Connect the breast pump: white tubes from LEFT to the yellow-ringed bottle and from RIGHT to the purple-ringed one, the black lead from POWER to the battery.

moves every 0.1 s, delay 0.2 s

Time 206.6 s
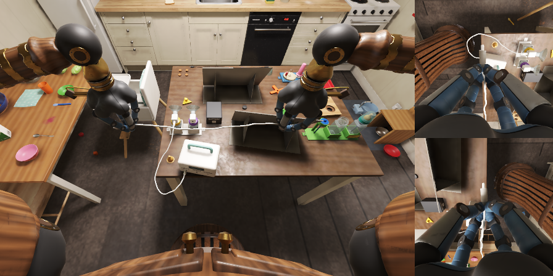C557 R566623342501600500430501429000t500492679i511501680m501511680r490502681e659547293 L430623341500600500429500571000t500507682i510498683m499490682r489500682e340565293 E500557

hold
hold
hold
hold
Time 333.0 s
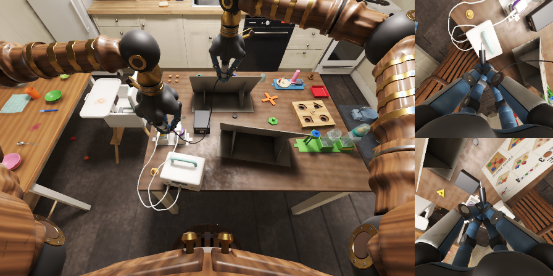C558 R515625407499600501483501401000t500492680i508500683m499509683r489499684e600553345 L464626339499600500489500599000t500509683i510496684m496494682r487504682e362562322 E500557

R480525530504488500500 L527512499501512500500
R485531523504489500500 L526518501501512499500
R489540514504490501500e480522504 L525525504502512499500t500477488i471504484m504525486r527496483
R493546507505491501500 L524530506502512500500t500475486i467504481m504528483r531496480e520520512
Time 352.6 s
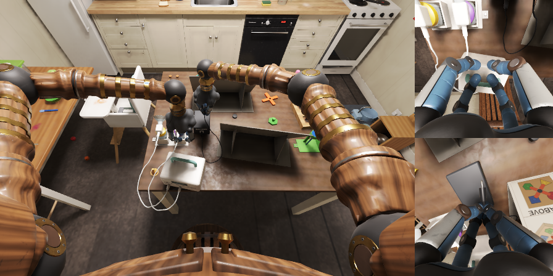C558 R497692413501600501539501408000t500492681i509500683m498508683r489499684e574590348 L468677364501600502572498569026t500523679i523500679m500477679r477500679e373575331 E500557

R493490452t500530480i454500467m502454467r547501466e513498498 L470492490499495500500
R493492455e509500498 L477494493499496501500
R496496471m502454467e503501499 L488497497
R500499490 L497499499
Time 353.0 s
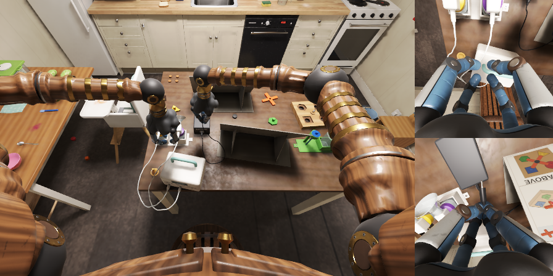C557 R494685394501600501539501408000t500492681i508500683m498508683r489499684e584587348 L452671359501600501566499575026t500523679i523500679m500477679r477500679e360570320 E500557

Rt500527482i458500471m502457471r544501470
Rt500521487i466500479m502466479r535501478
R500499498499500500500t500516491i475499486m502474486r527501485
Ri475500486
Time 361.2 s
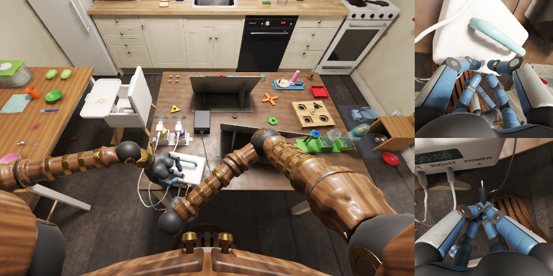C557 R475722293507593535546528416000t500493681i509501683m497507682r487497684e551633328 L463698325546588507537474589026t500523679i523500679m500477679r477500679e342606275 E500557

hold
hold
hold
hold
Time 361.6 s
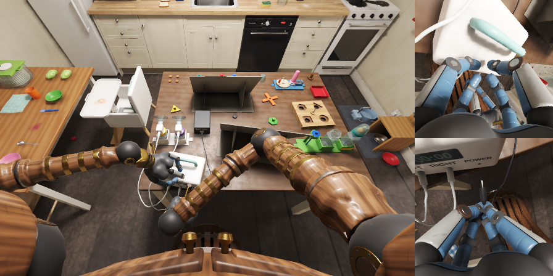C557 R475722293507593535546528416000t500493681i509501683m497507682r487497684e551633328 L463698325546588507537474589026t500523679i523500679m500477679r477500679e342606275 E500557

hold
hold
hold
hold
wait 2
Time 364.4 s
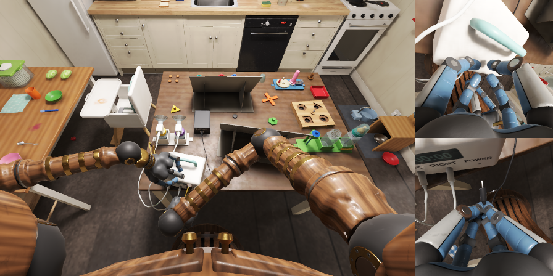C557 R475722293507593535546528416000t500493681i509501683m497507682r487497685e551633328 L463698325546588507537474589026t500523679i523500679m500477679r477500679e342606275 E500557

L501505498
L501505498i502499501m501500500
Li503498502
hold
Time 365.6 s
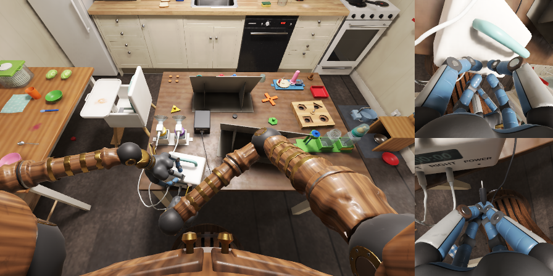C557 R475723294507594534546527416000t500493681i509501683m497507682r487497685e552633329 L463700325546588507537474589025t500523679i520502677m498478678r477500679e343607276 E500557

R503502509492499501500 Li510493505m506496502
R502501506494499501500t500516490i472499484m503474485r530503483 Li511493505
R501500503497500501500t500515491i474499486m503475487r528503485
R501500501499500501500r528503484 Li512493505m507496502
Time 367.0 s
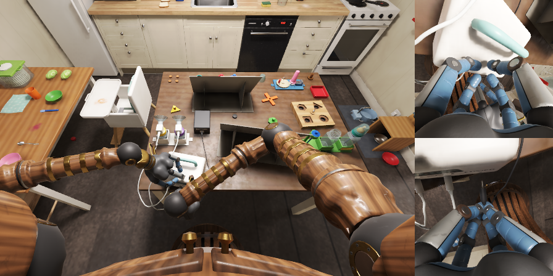C557 R475724298504597522547518414000t500493680i508501683m496508683r487497684e560630332 L463700325546588507537473589026t500523679i521501678m500477679r477500679e342607275 E500557

R502500504 Li516492507
R502499503 L501506498500500500500
R501499503
R501499504 Li517492506
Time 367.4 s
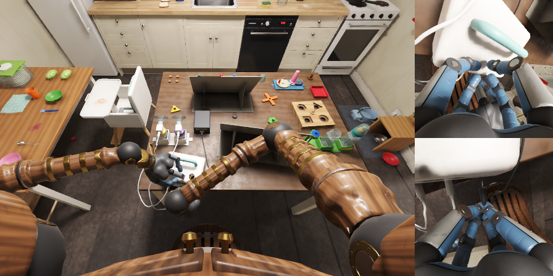C557 R476724300504597522547518414000t500493680i508501683m496508683r487497684e561629333 L463699325546588507537473589027t500523679i521500678m500477679r477500679e342607275 E500557

R502499504 Lm506497501
R502500504
R502500505t500518489i471499483m504471483r532503481
R501499499500500500500t500521487i466499479m504466479r537503477
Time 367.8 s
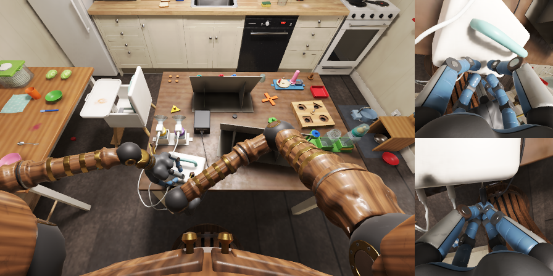C557 R476724302504597522547518414000t500493680i508501683m496508683r487497684e562628333 L463699325546588508537473589027t500523679i522500679m501477679r477500679e342607275 E500557

Rt500522486i463499477m504463477r540503475 Li517492506
Lm504497501
R501500500 Lm504498501
Rm504464477r540503474 Li517492507
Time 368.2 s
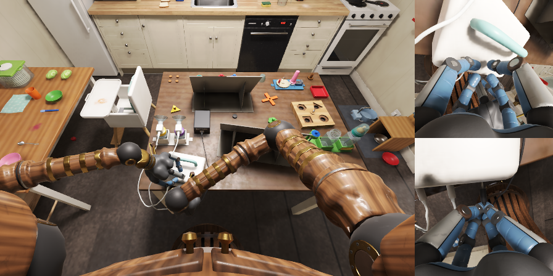C557 R476724302504597522547517414000t500493680i508501683m496507683r487497684e562628333 L463699325546588508537473589027t500523679i522500679m501477679r477500679e342607275 E500557

Lm503498501
Rt500521487i466499479m504467480r537503477 Li518492507
Rt500515491i475499486m504476486r528503484
Rt500517490i472499484m504472484r531503482
R501500499t500520488i467499480m504468481r536503478 Lm502498501
R501500498t500522485i463499476m504464477r540504474
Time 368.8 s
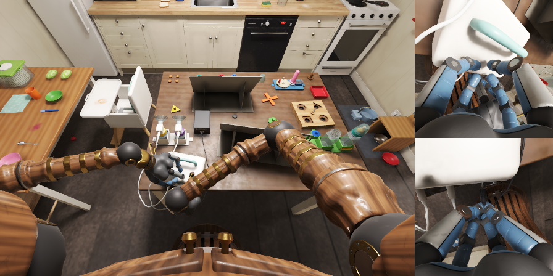C557 R476724302504598522547517414000t500493680i508501683m496507682r487496685e562628333 L463699325546588508537473589027t500523679i522500678m501477679r477500679e342607275 E500557

R501499498t500522486i464499477m504465478r539504475 Lm502499501
R501498498t500516490i473499485m504474485r530504483 Li519492507
R501498500t500515491i475499486m504476486r528504484
R501499502 Lm501499500
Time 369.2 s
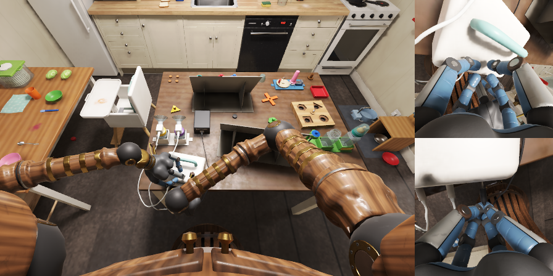C557 R476724301504597522547517414000t500493680i508501683m496507682r487496684e561628333 L463699325546588508537473589026t500523679i522500678m501477679r477500679e342607275 E500557

R501500503m504475486
R502500503 Li520492507
R502500504t500517490i471498483m505470483r533503481
R502500505t500519488i467498480m505466479r536503478
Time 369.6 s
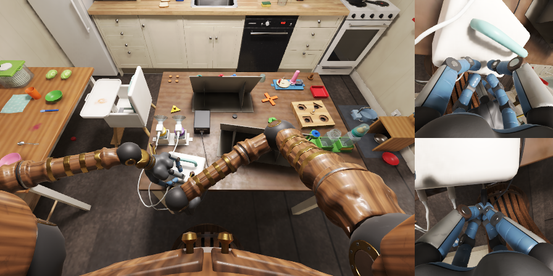C557 R476724302504598522547517414000t500494680i507502682m495509683r487497684e562628333 L463699325546588508537473589027t500523679i522500678m501477679r477500679e342607275 E500557

R501500499t500521486i464498477m505462476r540503474
Rt500522485i462497475m505460474r542503472 Lm500499500
R501500500r542503473 Li521492508
Rm505461475 Lm500500501
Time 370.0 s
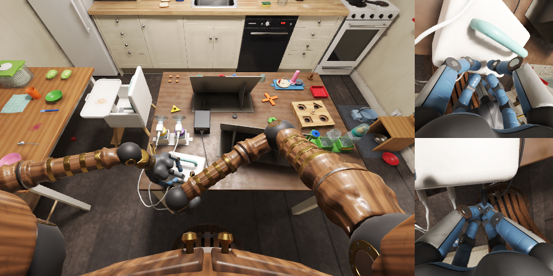C557 R476724302504598522547517414000t500494680i507503682m495508683r487497684e562628334 L463699326546588508537473589026t500523679i522500678m501477679r477500679e342607275 E500557

hold
Li522493508
Rt500524484i461497474m506460473r544504471
Rt500526482i458497470m506457470r546504467
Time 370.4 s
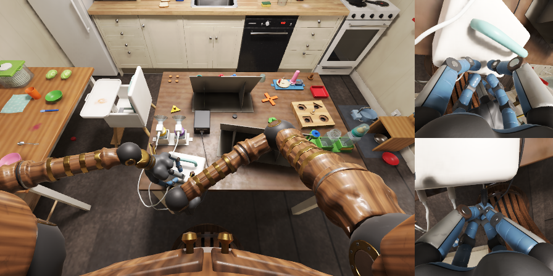C557 R476724302504598522547517414000t500494679i507503682m494507682r487496685e562628333 L463699325546588508537473589026t500523679i522500678m501477679r477500679e342607275 E500557

Rt500527481i455497468m506455468r548504465 Li523493508m499499500
R501500498t500524484i460497473m506459472r544504470
R501500497t500522486i464497477m506462476r541504474
R500501497t500520488i467497480m506466479r537504477 Lm500500499
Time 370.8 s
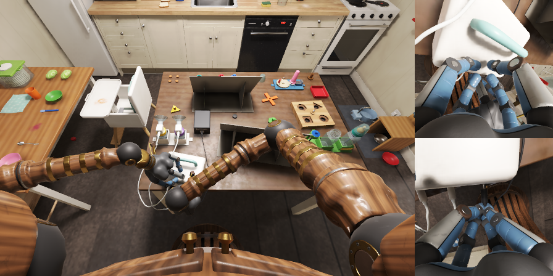C557 R476724302504597522547517414000t500494679i506503682m494507683r487496684e562628333 L463699325546588508537473589026t500523679i522500678m500477679r477500679e342607275 E500557

R500502498t500514492i476496487m506475486r528504484 Li524493508
R501502501
R502500502 Lm500500501
R502499503
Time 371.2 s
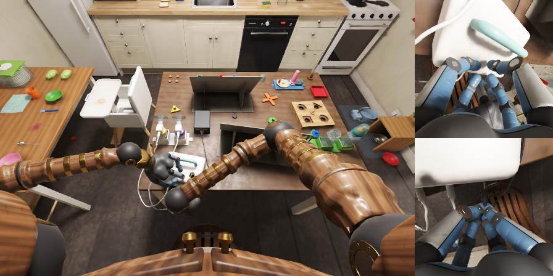C557 R476725301504597522547517414000t500494680i507504682m494508683r487497685e561628333 L463699325546588508537473589026t500523679i522500678m500477678r477500679e342607275 E500557

R502499503 Li525493508
R502500504t500515491i474496486m506472485r531503483
R501500499t500519488i468496481m506466480r537503478
Rt500520487i467496479m506464478r539503476
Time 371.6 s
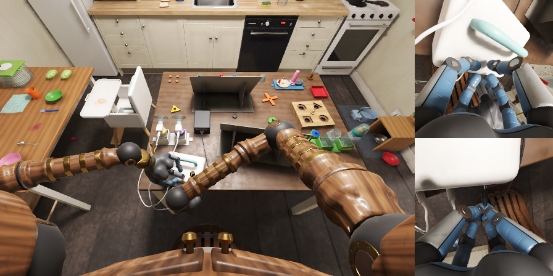C557 R476725302504598522547517414000t500494680i506504682m494509683r487497685e562628334 L463699325546588508537473589026t500523679i522500678m500477679r477500679e342607275 E500557

Li525492508
hold
Lm500500499
hold
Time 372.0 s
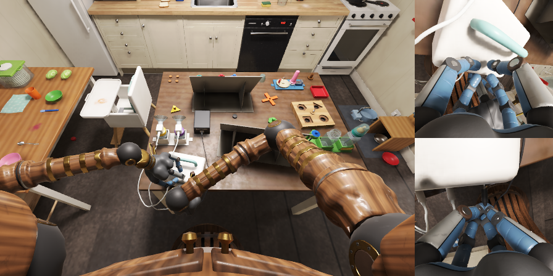C557 R476725302504598522547517414000t500495680i506504682m493507682r487495685e562628333 L463699325546588508537473589026t500523679i522500678m500477679r477500679e342607275 E500557

Rt500517489i472496483m507470483r534505480 Li526493509
R500500498t500514492i477496487m507476487r529505484
R500500497
R500497497t500514492 Li527493509
R501495498
R501497500
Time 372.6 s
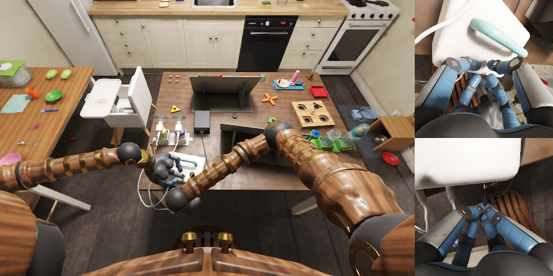C557 R476725302504597522547517414000t500494680i507504682m493508683r487495685e561628333 L463699325546588508537473589026t500523679i522500678m500477678r477500679e342607275 E500557

R501499502
R501499503
R502499503
R502500503 Li528493509
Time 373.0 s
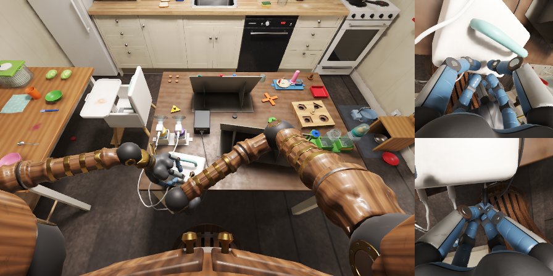C557 R476724302504597522547517414000t500494680i507504682m493508683r487495685e562628333 L463699325546588508537473589026t500523679i522500678m500477678r477500679e342607275 E500557

R501500499t500516490i472496484m507471483r533505481
Rt500518488i468496481m507467480r537505478
hold
hold
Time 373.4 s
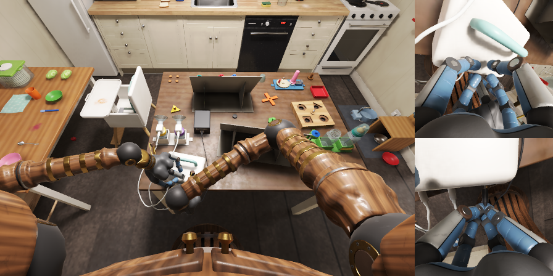C557 R476723303504598522547517414000t500495680i506504682m493508683r487495685e562628334 L463699325546588508537473589026t500523679i522500678m500477678r477500679e342607275 E500557

hold
hold
Ri470496482m507468481r536505479 Li529492509
Rt500513492i477496487m507475486r529505484
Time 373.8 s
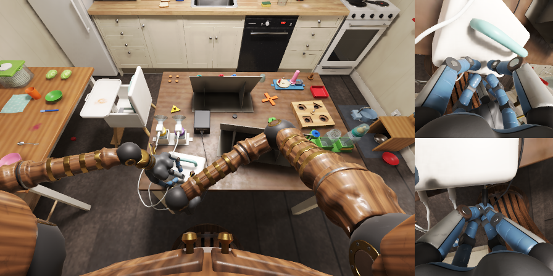C557 R476723302504597522547517414000t500495679i506504682m493507683r487495685e562628334 L463699325546588508537473589026t500523679i522500678m500477678r477500679e342607275 E500557

hold
hold
hold
hold
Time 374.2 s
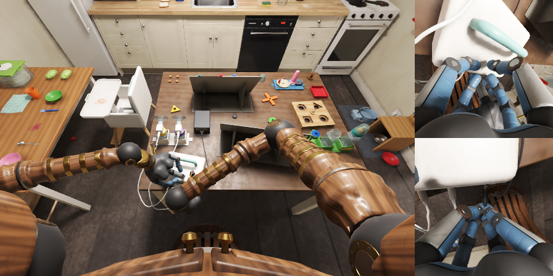C557 R476723302504597522547517414000t500495679i506504682m493508683r487495685e562628334 L463699325546588508537473589026t500523679i522500678m500477678r477500679e342607275 E500557

hold
Li530493509
hold
hold
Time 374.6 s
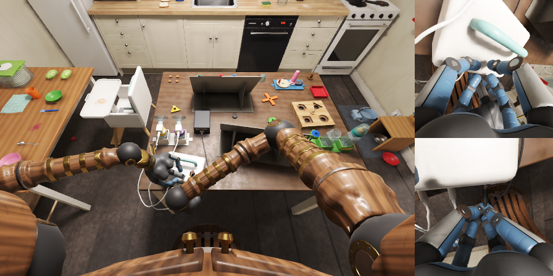C557 R476723302504597522547517414000t500495679i506504682m493508683r487495685e562628334 L463699325546588508537473589026t500523679i522500678m500477678r477500679e342607275 E500557

R501500499
R500500497
R500501496
R500503497
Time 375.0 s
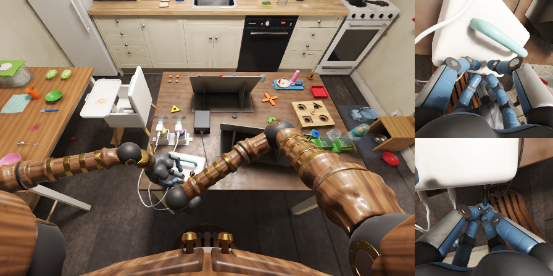C557 R476723302504597522547517414000t500495679i506504682m493508683r487495685e562628334 L463699325546588508537473589026t500523679i522500679m500477678r477500679e342607275 E500557

R501505499
R502503501
R502500502
R501499503 Li530493510
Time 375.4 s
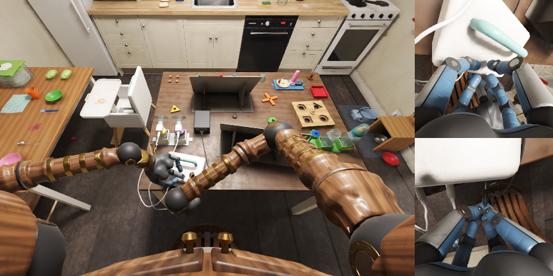C557 R476725301504597522547517414000t500494679i506504682m493508683r487495685e561628333 L463699325546588508537473589026t500523679i522500679m500477678r477500679e342607275 E500557

R501500503
R502500503 Li531493510
R502500504t500516490i473496484m508471483r533505481
R501500499t500519488i468496480m508466479r538505476 L500507499
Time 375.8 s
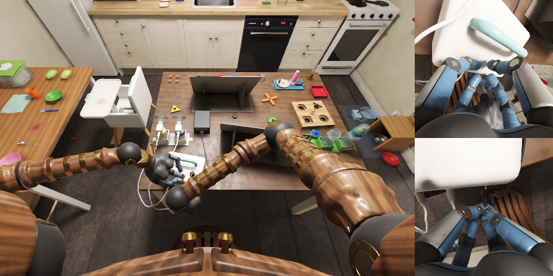C557 R476725302504598522547517414000t500495679i506504682m493508683r487495685e562628333 L463699325546588508537473589026t500523679i523500679m500477678r477500679e342607275 E500557

Ri468496480m508465479
Rr538505476 Li530492509
hold
hold
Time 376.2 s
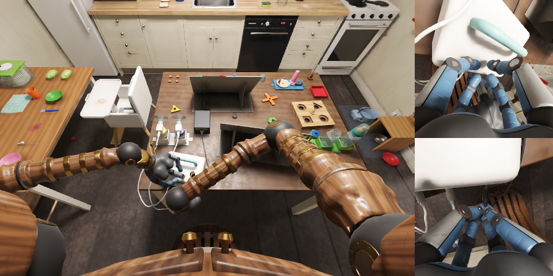C557 R476725302504597522547517414000t500495679i505505682m492508683r487495685e562628333 L463699325546588508537473589026t500523679i523500679m500477678r477500679e342607275 E500557

hold
Rt500515491i474495485m508472484r532505482 L500507499i531492508
R500499497t500513492i477495487m508475486r528505484
R500499496 L500506499
R499497497
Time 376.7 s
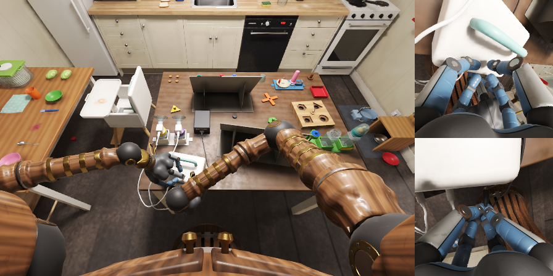C557 R476725302504597522547517414000t500495679i506504682m492507682r487495685e562628333 L463699325546588508537473589026t500523679i523500679m500477678r477500679e342607275 E500557

R500496500
R501497502m508475486 Li529493508
R501499504 L499507499
R501500504
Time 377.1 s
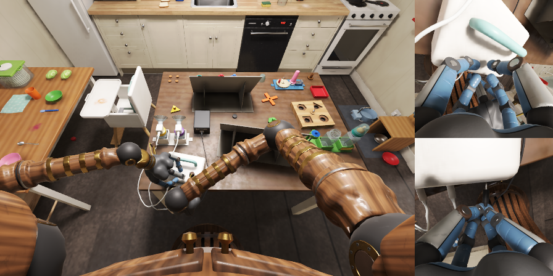C557 R476724302504597522547517414000t500495679i506505682m492508683r487495684e561628333 L464699325547588508537473589026t500523679i524500679m500477678r477500679e342607275 E500557

R502500503m508474486r529505484 Li529493509
R502500503t500516491i472495484m508470483r534505481
Rt500518488i469495480m508466479r537505477 Li529493509
R501500500t500521486i465495477m508462476r541505473
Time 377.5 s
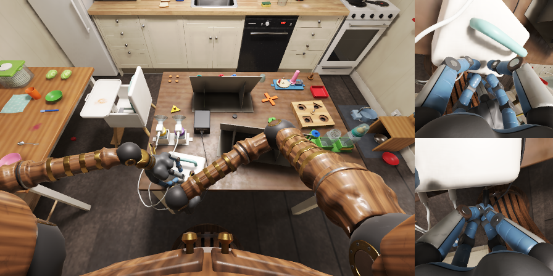C557 R476724303504598522547517414000t500495679i505505681m492508683r487495685e562628334 L464699325547588508537473589026t500523679i523500679m500477678r477500679e342607275 E500557

Ri464494476m508462475r542505472 L499507499
hold
hold
Li529493509
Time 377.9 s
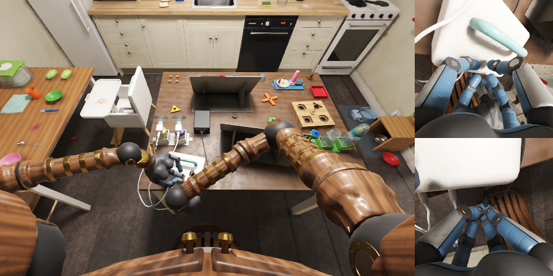C557 R476724303504598522547517414000t500496679i505506682m492507682r487494684e562628334 L464699325547588508537473589026t500523679i523500679m500477678r477500679e342607275 E500557

hold
R501500499t500524483i460494471m508457470r546506467
R501500497t500525482i457494469m508455468r548506465
R500501495i458494470m509456469r548506466
Rt500519487i467494478m509465477r539506475
R501501499t500513492i476494486m509474485r530506483
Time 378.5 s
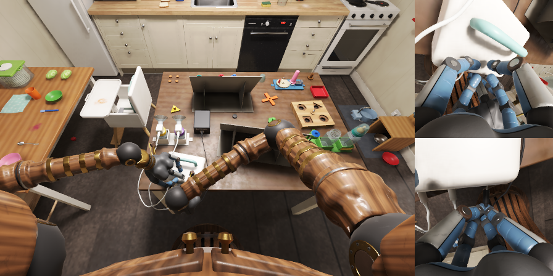C557 R476724302504597522547517414000t500496679i505506681m491507682r487494684e561628334 L463699325547588508537473589026t500523679i523500679m500477678r477500679e342607275 E500557

R501500502t500512493i478494488m509476487r528506485
R501500503
R502499504
R502499503r529506484 Li528492509
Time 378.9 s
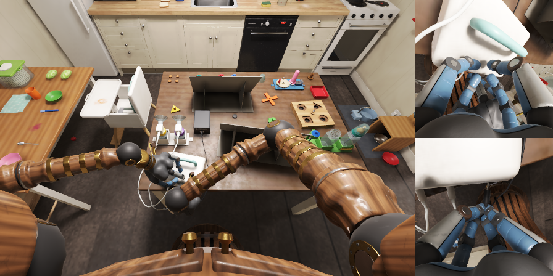C557 R476725302504597522547517414000t500495679i506506682m491508682r487494685e561628333 L463699325547588508537473589026t500523679i523500679m500477678r477500679e342607275 E500557

Rt500513492i476494487m509474486
Rt500516490i472494484m509470483r534506480
R501500501t500518488i468494480m509466479r538506476
Rt500521486i465494477m509462476r541506473
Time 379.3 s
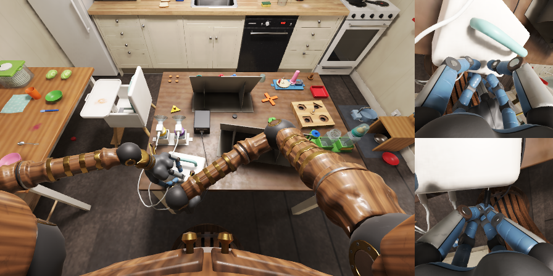C557 R476724303504598522547517414000t500495679i506506682m491507682r487494685e562627334 L463699325547588508537473589026t500523679i523500679m500477678r477500679e342607275 E500557

Rt500523484i461494473m509458472r545506469 L500507499
Rt500524483i460493471m509457470r547506467
Rt500525482i459493470m510455468r549506465
R501500501
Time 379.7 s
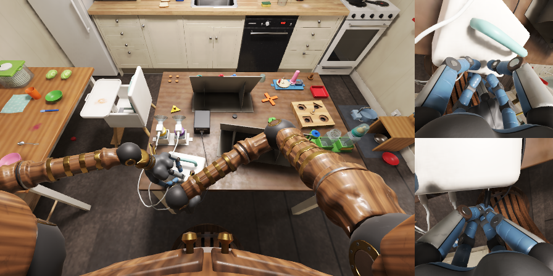C557 R476724303504598522547517414000t500496679i504507681m490507682r487494684e562627334 L464699325547588508537473589026t500523679i523500679m500477678r477500679e342607275 E500557

R502500503
R502500506
R503500507 Li529492509
R503500507
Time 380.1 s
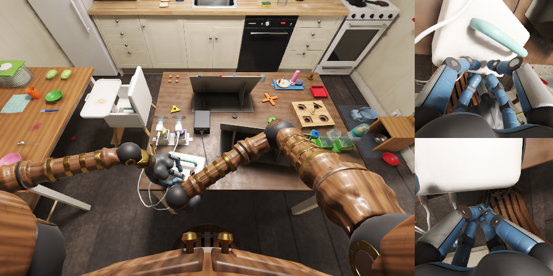C557 R476724304504598522547517414000t500496679i502506680m489506682r487493684e562627334 L464699325546588508537473589026t500523679i523500679m500477678r477500679e342607275 E500557

R503500506m513458470
R502500504500500500500t500519486i468488476m516465474r542515469
R501499504t500512492i479487486m517475484r531515480
R501499504t500506496i488486493m517484491r523515487
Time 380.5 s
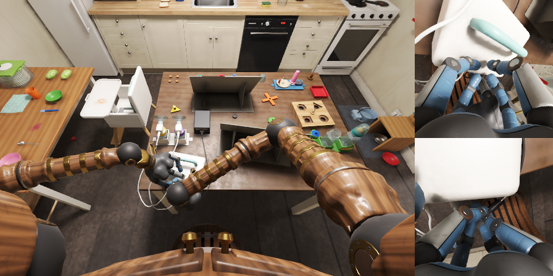C557 R477724306504597522547517414000t500502675i494513675m483498677r495485680e563626335 L464699325546588508537473589026t500523679i523500679m500477678r477500679e342607275 E500557

R502499505t500505497i490485495m517485492r522515489
R502499506 L500506499
R502499506r524515488 Li529493510
R502500505
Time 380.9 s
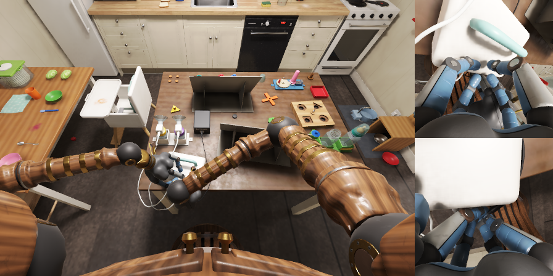C557 R477724308504597522547517414000t500503675i494515675m483498677r493485682e564625335 L464699325546588508537473589026t500523679i523500679m500477678r477500679e342607275 E500557

Rt500508495i487485493m517482490r526516486 L499507498
Rt500511493i483485489m517478486r531516482
Rt500514491i480485486m517474483r535516479
Rt500516489i476485483m517471480r538516476 Li530493508r499497500
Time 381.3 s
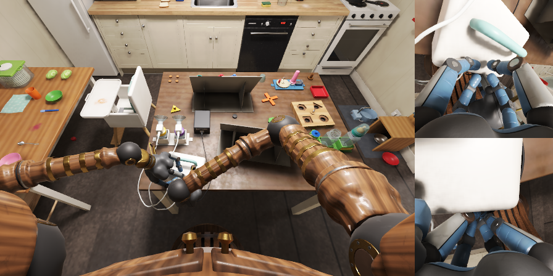C557 R477724310504597523548518414000t500502676i493515675m483498677r493484682e564625336 L463699326546588508537473589026t500523679i522500680m500477678r478501679e342607275 E500557

Rt500518487i473485480m516467476r542516472
Rt500519485i471484478m516465474r544516469
R502499500t500519486
R501499498r543516470 Lr498497501
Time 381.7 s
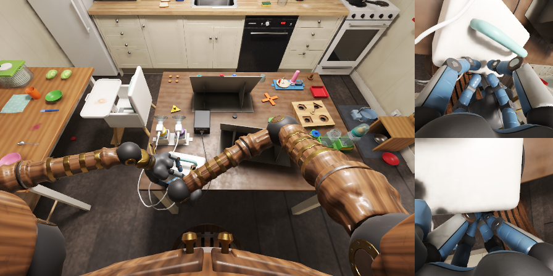C557 R477724310505597523548518414000t500503676i493516674m484497677r494484681e564625336 L463699325546588508537473589026t500523679i522500679m500477678r478501678e342607275 E500557

R500500495 Li531493509r498496501
R499500492
R499499491i473484479m517467475r542516471 Li531494509
R499499490t500513491i481484487m517475483r533516479 Lr500501500
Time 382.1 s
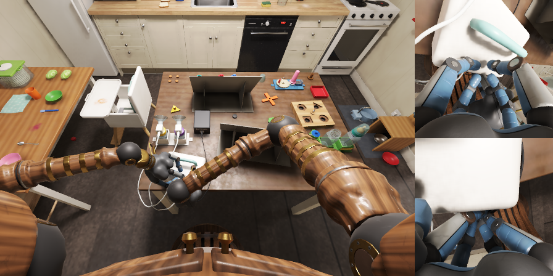C557 R477724309505597523548518414000t500503676i492516674m483497677r494484681e564625335 L463699325546588508537473589026t500523679i522500679m500477678r477500679e342607275 E500557

R499500490t500507495i490484494m517484491r524516487 Lr501502500
R499500490t500506497i491484496m517486493r522516489 Lr501502500
R499500490t500506496
R499500491
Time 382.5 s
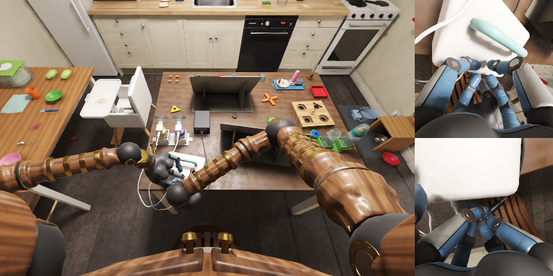C557 R476724305504597522547517414000t500503676i492516674m483497677r494485681e562626334 L463699325546588508537473589026t500523679i522500679m500477678r476499679e342607275 E500557

R499500494m516485492
R500499496r523516488
Li531494509
Li531494508
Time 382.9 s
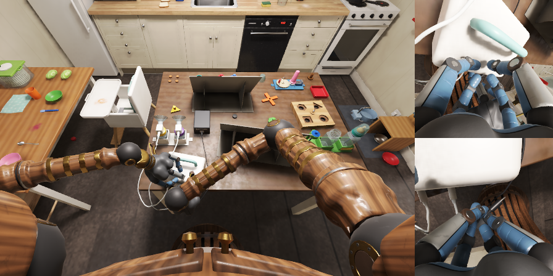C557 R475724302504597522547517414000t500502677i492515674m484498677r494484681e561628334 L463699325546588508537473589026t500523679i522500679m500477678r477500679e342607275 E500557

R501500500
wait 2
Li531493509
R500500500
hold
Li530493509
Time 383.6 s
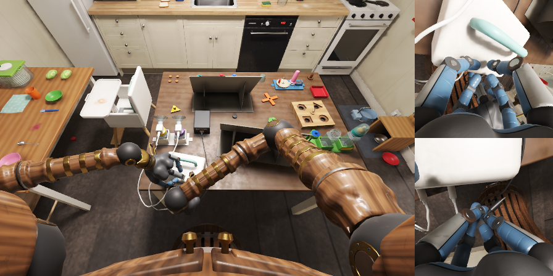C557 R475724302504597522547517414000t500502676i492515674m484498677r494484681e561628334 L464699325547588508537473589026t500523679i523500678m500477678r477500679e342607275 E500557

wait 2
R503498499 L499505499t500504500i534493509m500496501r496500500
R505496498 L499504499t500509500i541493507m500491501r491500500
R507493496 L499502499t500511500i546493506m500489501r489500500
R509491494500501500500 L498500500i546493505m500492500
